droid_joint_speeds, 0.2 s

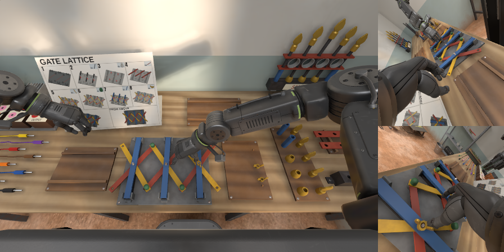R joints 88 28 -121 113 88 -26 -21, 353 14 51, 0 0 -100, -18 98 0, 44, tips 15 3 106, 12 83 105, 6 36 62, -8 34 56, -18 33 50. L joints 98 81 -112 98 127 -69 -85, 414 363 150, 0 0 -100, 0 100 0, 20, tips 13 -23 104, 20 -56 105, 6 -56 105, -8 -34 56, -18 -33 50. Torso joints 738. Base. Head 0 55. Camera 125 2 597, 57 0 -82, 0 -100 0

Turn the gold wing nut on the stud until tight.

[0.02, 0.13, -0.02, 0.08, 0.18, -0.04, -0.36, 0.38, -0.006, -0.006, 0.000, 0.000, 0.000, 0.000, 0.000, 0.000, 0.000, 0.000, 0.000, 0.000, 0.000, 0.000, 0.000, 0.00, 0.00, 0.00, 0.01, 0.00, 0.00, 0.01, 0.75, 0.000, 0.000, 0.000, 0.000, 0.000, 0.000, 0.000, 0.000, 0.000, 0.000, 0.000, 0.000, 0.000, 0.000, 0.000, -0.001, 0.000, 0.000, 0.00, 0.00, 0.00]
